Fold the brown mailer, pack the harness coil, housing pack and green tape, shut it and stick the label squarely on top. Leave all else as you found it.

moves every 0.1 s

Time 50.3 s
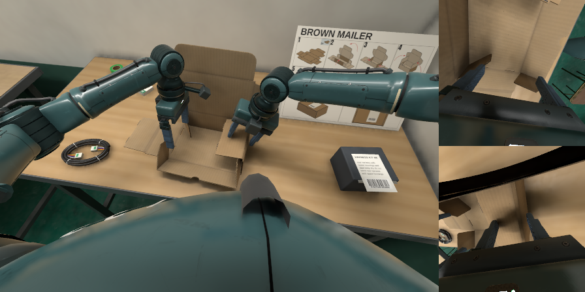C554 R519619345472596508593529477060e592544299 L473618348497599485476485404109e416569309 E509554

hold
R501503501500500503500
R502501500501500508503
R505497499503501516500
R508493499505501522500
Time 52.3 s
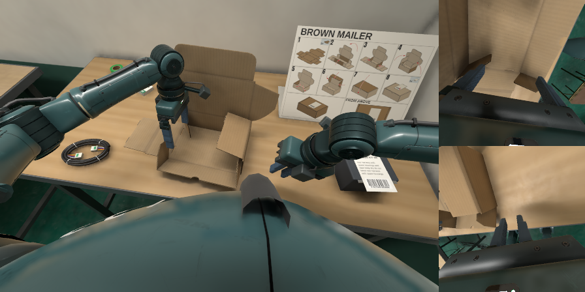C554 R538612314474594522592531476022e621544277 L472618348497599485477485404109e416569309 E509554

R456488507499501482500e437490561
R459494513498500482500e435488553
R466501515497500484500e440493539
R477505514497500489500e457498523 L497515495
R486506511498500493500
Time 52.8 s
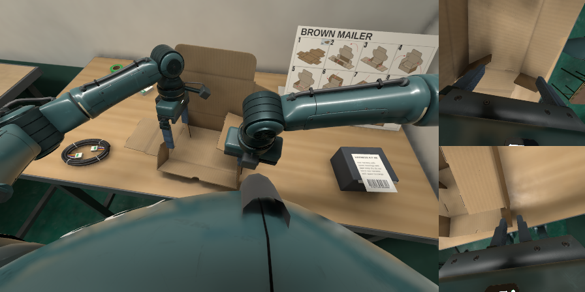C554 R520610318502598519597503475022e591541300 L473618348497599485476485404109e416569309 E509554

R494505507
hold
hold
hold
hold
hold
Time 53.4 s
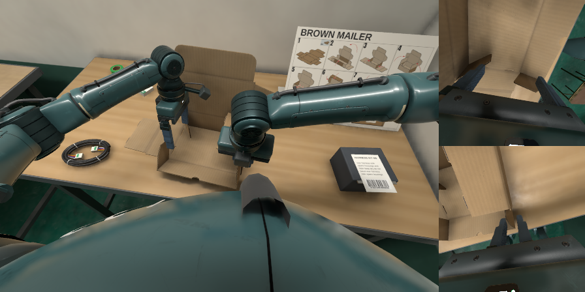C554 R518611320505598519597500475022e588541301 L473618348497599485477485404109e416569309 E509554

hold
R499500501
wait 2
R500501502
hold
R499499506499500500523
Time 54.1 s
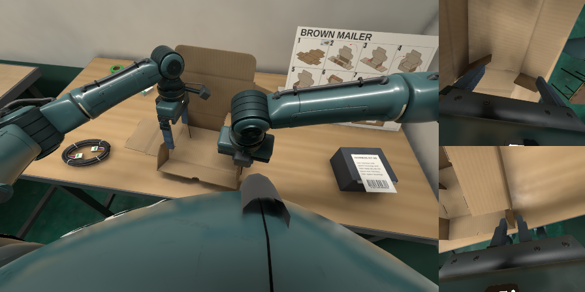C554 R518611320505598519597500475022e588541301 L473618348497599485477485404109e416570309 E509554

R497494513
R493491524499500500500
R489492536499501500500
R485496545
R483500549499500500500
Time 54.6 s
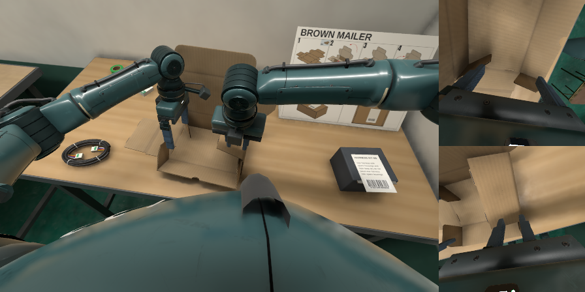C554 R514607333505598517597500474035e582540303 L473618348497599485477485404109e416570309 E509554

R485506545e471504507
R491512536e477504505
R496516525
R500515515
R501511507
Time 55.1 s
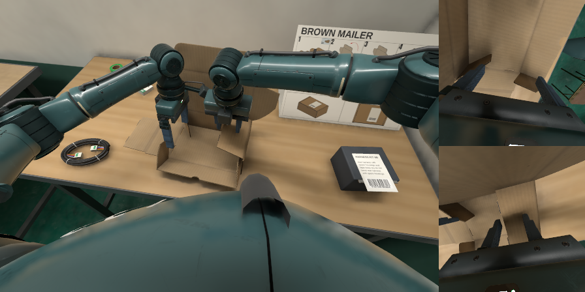C554 R510611349505599516597500475045e571542305 L473617348497599485477485404109e416569309 E509554

R501507503
hold
hold
hold
R502503502
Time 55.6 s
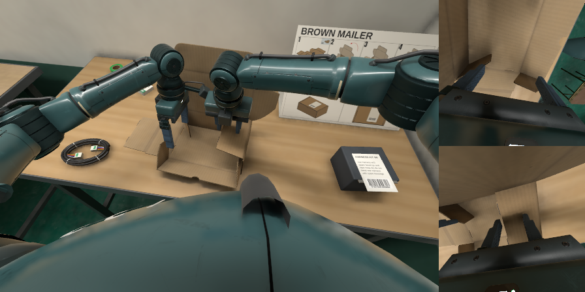C554 R510612350505598517597500475045e571543306 L473617348497599485477485404109e416569309 E509554

R504503501
R506504500
R506504500
R506504500
R508504499
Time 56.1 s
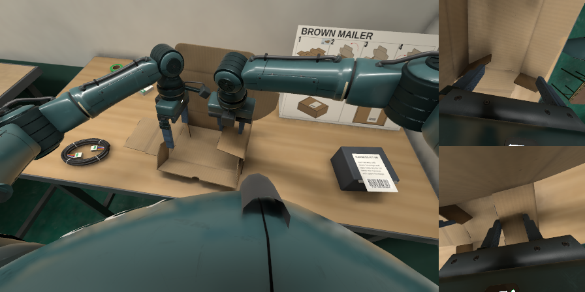C554 R512612349504598517597500475046e574543305 L473617348497599485476485404109e416569309 E509554

R509505499
R508506499
R508506499
R508506499
R508506499
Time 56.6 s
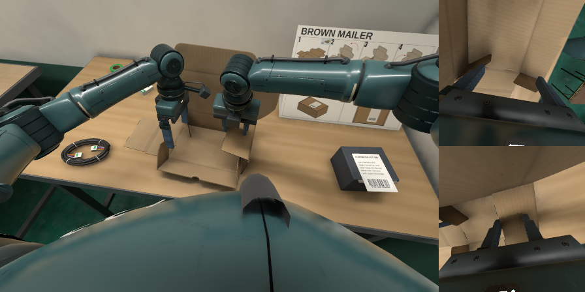C554 R515613348504598517597500475046e577543305 L473617348497599485477484404109e416569309 E509554

R508506499
R506506499
R505506500
R503505500
hold
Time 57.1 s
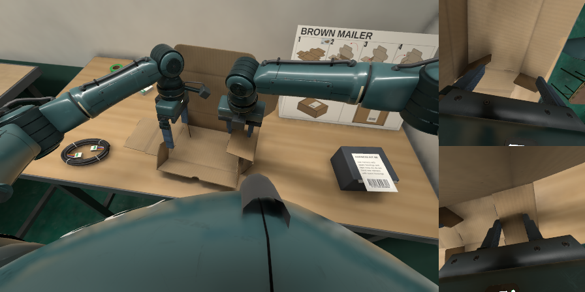C554 R518614348505598517597499475046e579543304 L472617348497599485477484404109e416569309 E509554

hold
R505503500
R511502498
R518498493
R520493488
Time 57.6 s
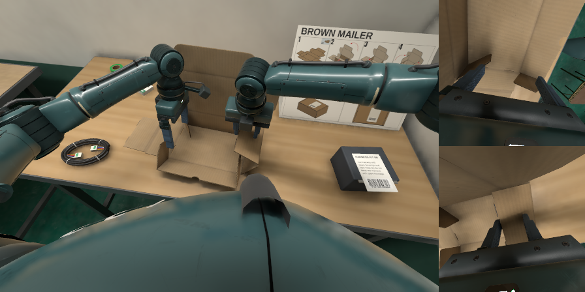C554 R524613345505598517597499475045e584543302 L473617348497599485477484404109e416569309 E509554

R515486480e524488492
R506481472499500500477e518484494
R494483465500500500500
R486491461
R482500463
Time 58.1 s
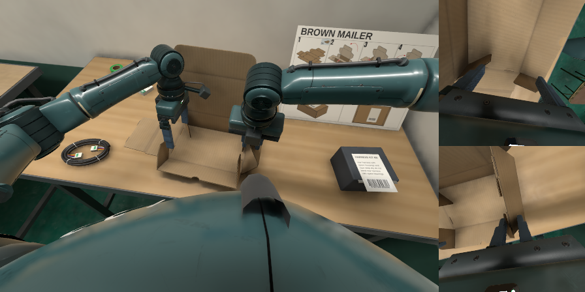C554 R523606328504598518597500475022e592538300 L473618348497599485477484404109e416569309 E509554

R481507468500500500500
R485512478
R490513489
R495509497
R498504501500500500500
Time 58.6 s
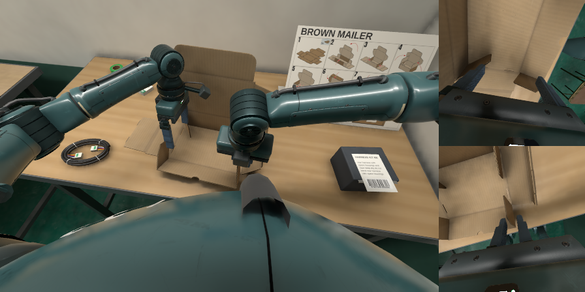C554 R517610319505598518597500475022e588541301 L473618348497599485477484404109e416569309 E509554

R500501502
hold
hold
R500505502
R500511502501500499500
R500518502e496505501
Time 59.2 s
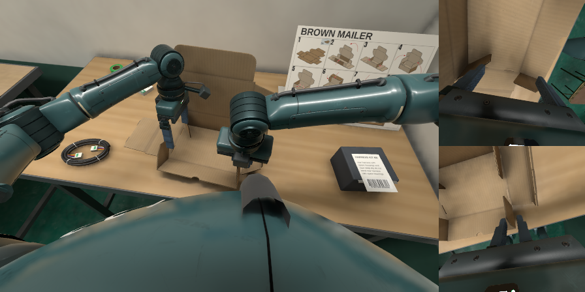C554 R517612320505598519597500475022e587542301 L473618348497599485477484404109e416569309 E509554

R500522501502500499500
R502522501
R505525500500500498497
R508524502
hold
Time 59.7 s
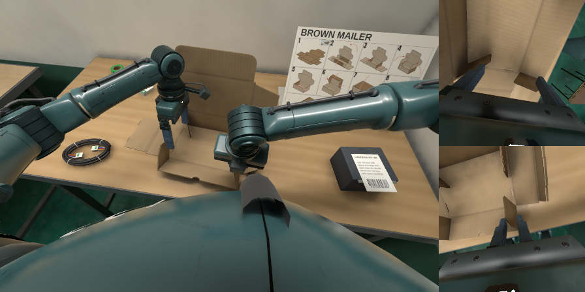C554 R515615320502597525597504477022e587544302 L473618349497599485477485404109e416570310 E509554

R511523502496502496497
hold
R511523502495502495497
R512523502495502495500
R512523502496502495497
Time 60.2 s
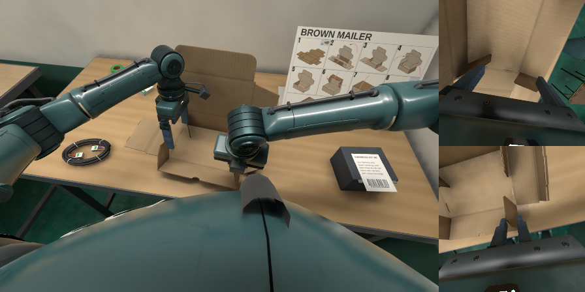C554 R515615320502597525597504477021e587544302 L473618349497599485477485404109e416569310 E509554

hold
R512523502495502495497
hold
R512523503496502495497
hold
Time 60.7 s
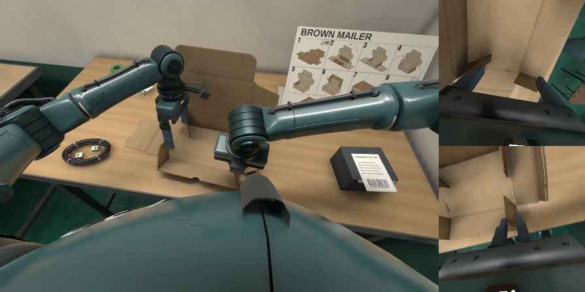C554 R515615320502597525597505477020e587544302 L473618349497599485477485404109e416569310 E509554

R511523502496502495497
R511523502
R511523502495502496497
hold
R511523502495502495497
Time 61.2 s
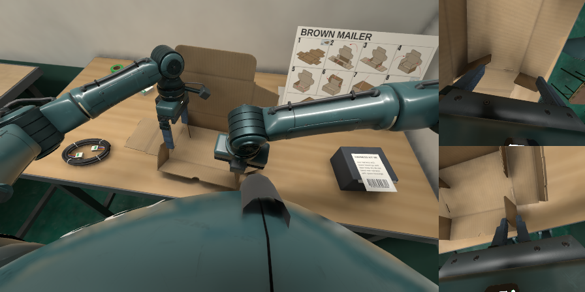C554 R515615320502597525597505476019e587544302 L473618349497599485477485404109e416569310 E509554

hold
R511523502496501495497
R512523502496501496497
R512523502496502496497
R511523502496502496497
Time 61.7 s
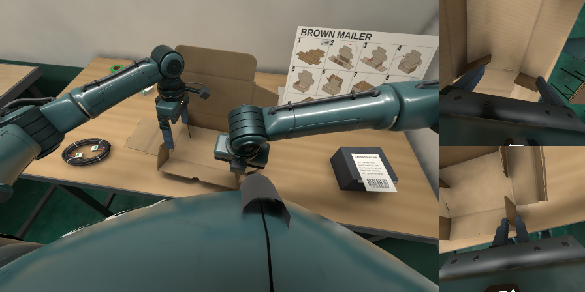C554 R515614320502597525597504476016e587544302 L473618349497599485477484404109e416569310 E509554

R510524502496501496497
R510524502495501496497
R511524502495502495497
hold
R511524503496502496497
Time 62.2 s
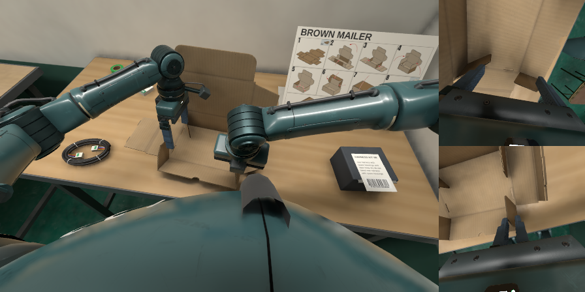C554 R515614320502597525597504476015e587544302 L473618349497599485477484404109e416569310 E509554

hold
R511524502496501496497
hold
R511524502495502496497
R511524502495502496500
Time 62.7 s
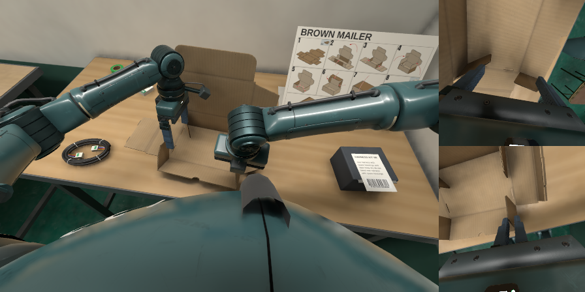C554 R515614320502597525597504476012e587544302 L473618349497599485477484404109e416569310 E509554

R510524503496501496497
R510524503496501496500
R510524502496501496497
hold
R510525502495502496497
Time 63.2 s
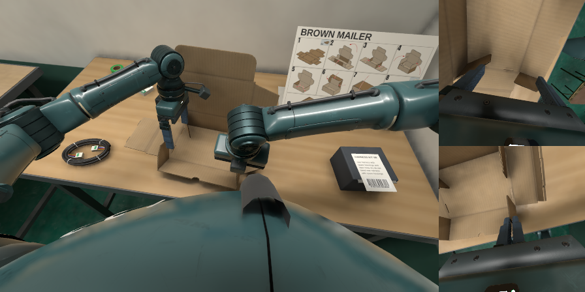C554 R516614320503597525597503476006e587544302 L472618349497599485477484404109e416569310 E509554

hold
R509525503496501497500
R508525504
R504513507497500500500
R504512511496500500500
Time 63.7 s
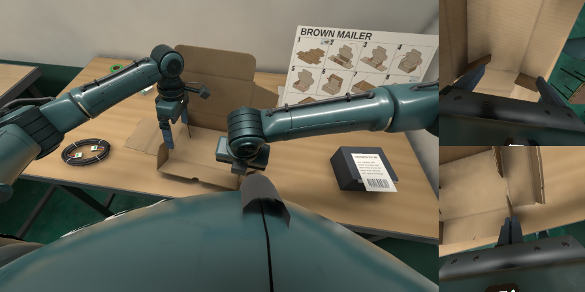C554 R517617320505597522597501476002e586545302 L472618348497599485477484404109e416569310 E509554

R506511518495501500500
R507511523495501500506
R507513525495500501500
R507514525495500502500e498504500
R506515523494500501500
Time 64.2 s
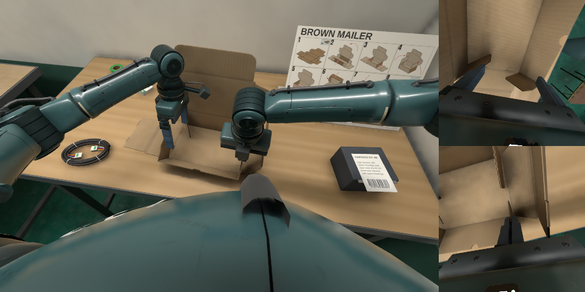C554 R519618329504599513597500475003e587545301 L472618348497599484477484404109e416569310 E509554

R505515522495500501500
R505517520495500501500
R505518518495501501500
R504519515496500501500
R502519512497500501500
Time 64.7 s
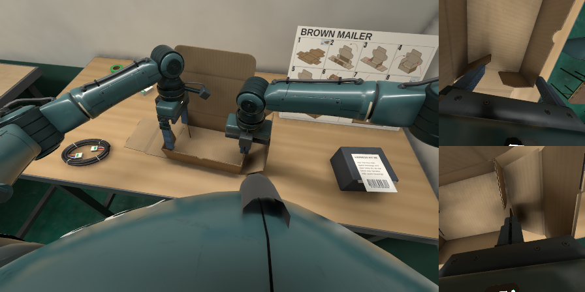C554 R522624338501600504597500475003e584549302 L472618348497599484477484404109e416569309 E509554

R501517507498500500500
R500514503
hold
hold
hold
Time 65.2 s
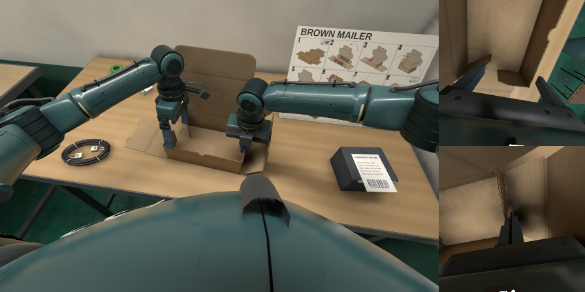C554 R522627340501600503597500475003e583551302 L472618348497599484477484404109e416569309 E509554

L498516496496500502500
L498517496499500501500
L498519496501500501500
L498519496502500501500
L499520497502500501500
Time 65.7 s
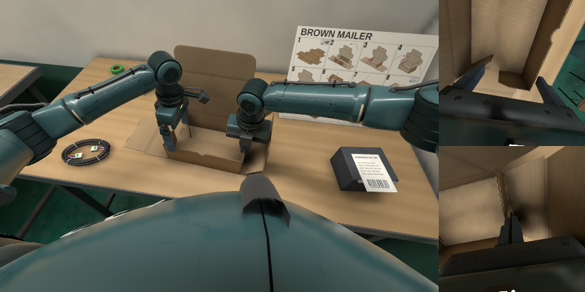C554 R522627340501600503597500475003e583551302 L473620348499600495477495403109e412570307 E509554

L499520498502500500495
L498519499501500500500
L498518498499500501500
L498517497497500502500
hold
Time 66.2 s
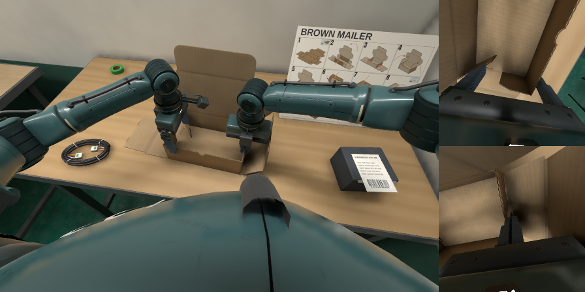C554 R522627340501600503597500475003e583551302 L473621348502600505477506403104e409571304 E509554

L498515497
hold
hold
hold
R500501502500500500500
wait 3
R500502501499500500519 L498515497494500502497
R499504499
R499505497
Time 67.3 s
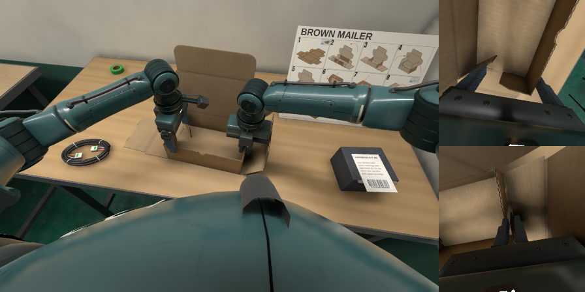C554 R522627340501600503597500475017e583551301 L473621348503600506477506403102e409571304 E509554

hold
hold
hold
R500499502
R500493501 L498515497
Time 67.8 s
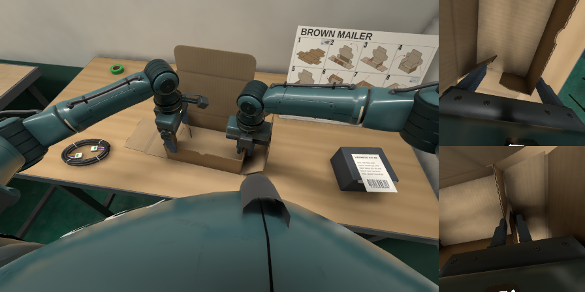C554 R522627339501600503597500475022e583551301 L473621348503600506477506403102e409571304 E509554

R501484501
R501471502501500499500
R502461502502500499500
R504455502502501500500e512475499
R509455501501501503500e516474497
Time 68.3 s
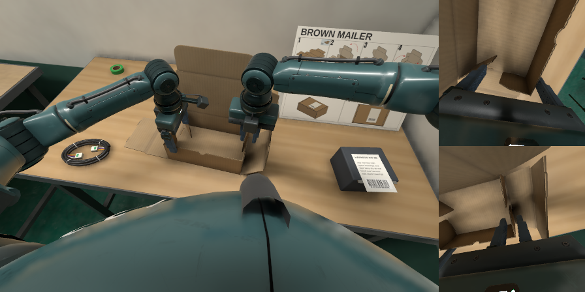C554 R524609339501600506597501475022e587543301 L473621349503600506477506403102e409572304 E509554

R516457501500500506500
R525465500499499509500
R537480498499499513500
R544496496500500515500
R547508496501500517500
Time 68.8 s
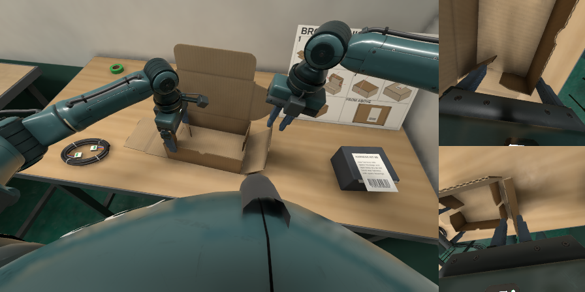C554 R541596337480598507595521475022e608538290 L473620349503600506477506403102e409571304 E509554

R543516495503500519500e546516453
R536526495504500520500
R527530495504500519500
R519527497503500515500
R512518500503500509500
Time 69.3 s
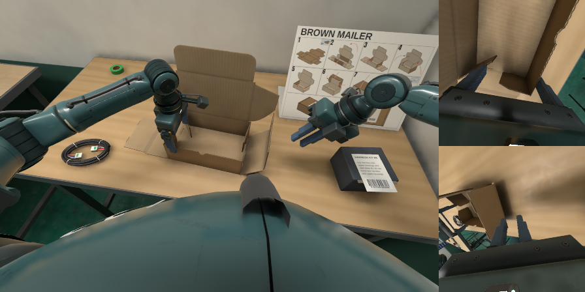C554 R556608334451586513583551478022e625548268 L473621349503600506477506403102e409571304 E509554

R505509501501500504500
R502503501
hold
hold
R494512502500500503500
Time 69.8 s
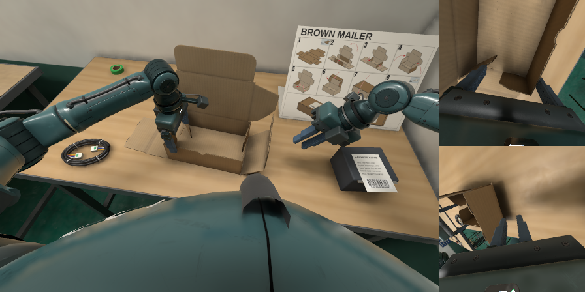C554 R557610334449585514582553478022e627550266 L473621349503600506477506403102e409571304 E509554

R489523504501500505500
R486530504501500506500
R485529505501500506500
R484526505501500505500
R484520506501500503503
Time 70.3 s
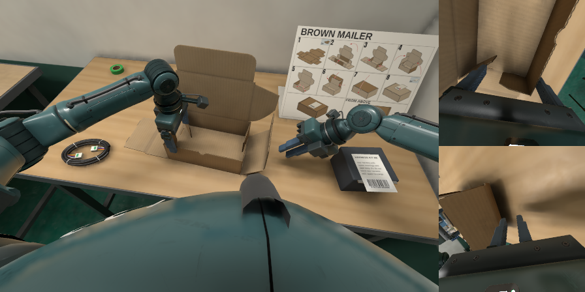C554 R550623336441579515576561480022e623558268 L473621349503600506477506403102e409571304 E509554

R483511506
R482504506500500500513
R480492507e493496512
R478484507500500502515e494493512
R474484508501500504500
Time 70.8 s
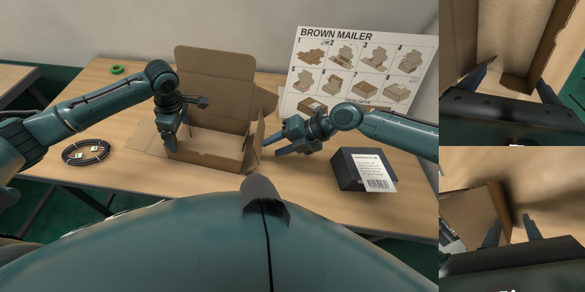C554 R540621339439577516575563480048e619559273 L474621349503600506477506403102e409572304 E509554

R471489509501500505512
R469492509501500504500
R469493509501500503510
R471494509500500500500
R473496509498500495500
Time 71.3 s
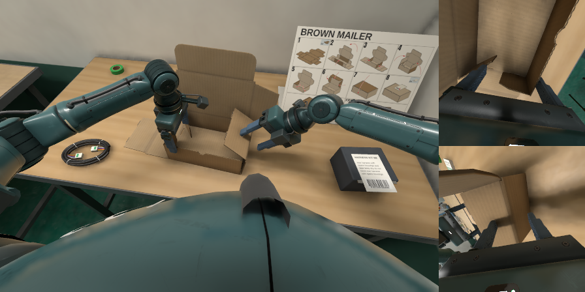C554 R524616343436575517572566481067e612560281 L473621349503600506477506403102e409572304 E509554

R479500507496500489500
R486505505496500484495e477483526
R491507504495500482500e475481526
R492508503495500481494
R494511503495500481500
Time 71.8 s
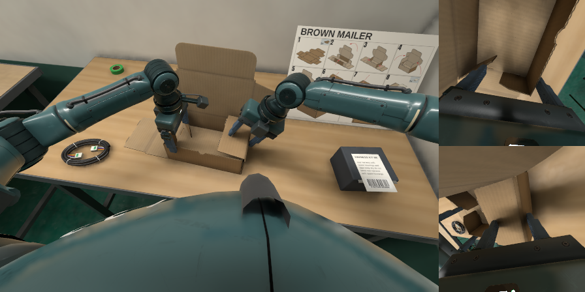C554 R518617344460591511588541477061e600552293 L473621349503600506477507403102e409571304 E509554

R495512503495499483500
R497510502496500489500
R498507502
hold
hold
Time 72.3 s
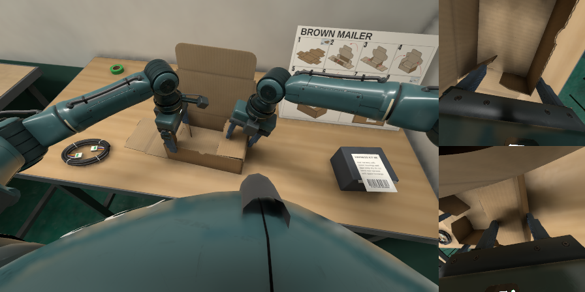C554 R517619345473596507593528475061e591550299 L473621349503600506477507403102e409571304 E509554

R499507502500500494496
R500511503502500487489
R501515504505501482500
R501520506508501482490
R502525506511501484500
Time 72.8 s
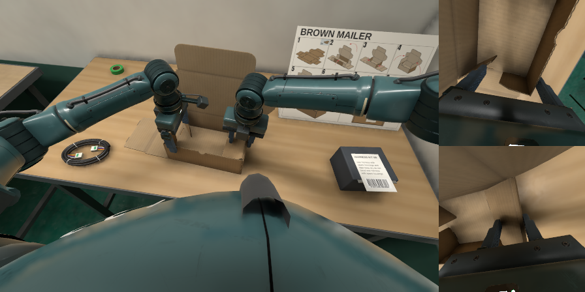C554 R519624345500599515597504475045e583547303 L473621349503600507477507403103e409572304 E509554

R502527506514501489490e484503504
R502524505514500494493
R501520504512499498500
R502515502508500498500
R502510501505500499490
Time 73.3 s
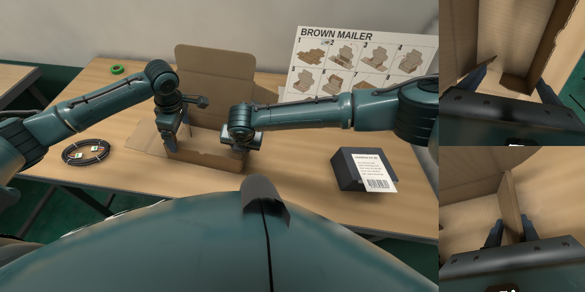C554 R520632347509593535597500475038e578549303 L474621349503600506477507403102e409572304 E509554

R503506501502500500462 L497515496493500503500
R505504500500500500500
R504503500
R502503501 L498515496
R501502501
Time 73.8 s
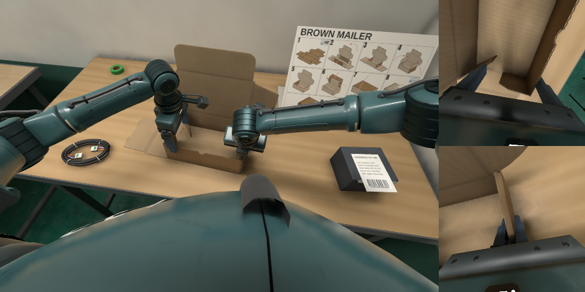C554 R523632346510593536597500474013e581549303 L473621349502600506477506403102e409572304 E509554

R501501501
R501500501
hold
R500499501
hold
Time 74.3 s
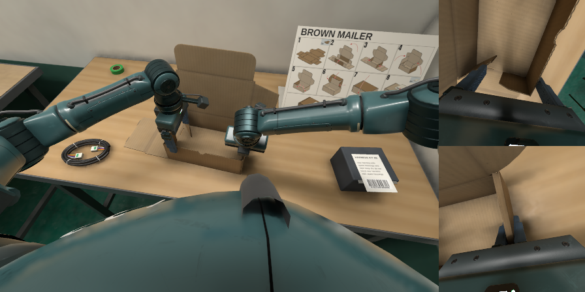C554 R524632346509593536597500475009e581549302 L474621349502600506477506403102e409572304 E509554

hold
hold
R500503501500500498507
R501506501501500496500
R504509501501500492507
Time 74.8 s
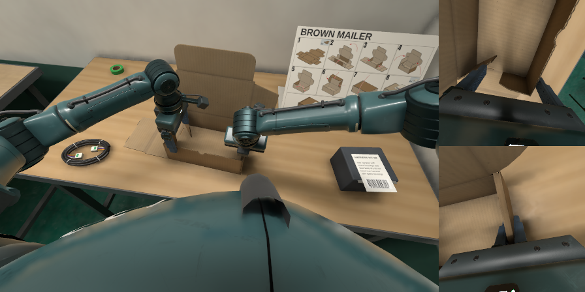C554 R524632346511592537597498475010e581549303 L473621349502600506477506403102e409572304 E509554

R505513501501500488500
R507515501500500485507
R507516500499500484507e472505505
R508519500499501484507
R508522500500501485507
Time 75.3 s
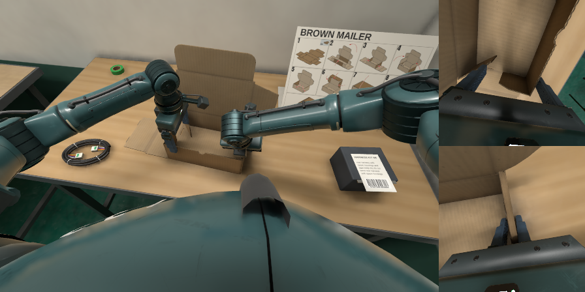C554 R525633347526589538596482477020e573548305 L473621349502600506477507403102e409572305 E509554

R508525500500501489507
R508528500500502492507
R507528500500502493507
R507527500500502494507
hold
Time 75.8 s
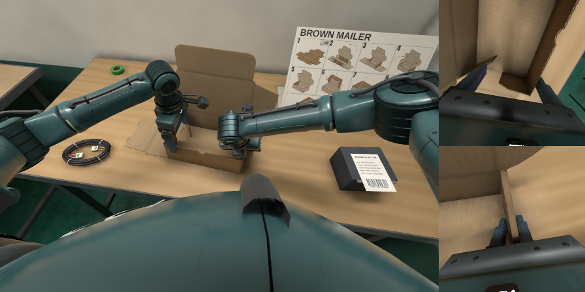C554 R526633347529588538595478477023e571549306 L473621350502600506477507403102e409572305 E509554

hold
R507526500501502494508
hold
R507525499501502495500
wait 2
R507524498
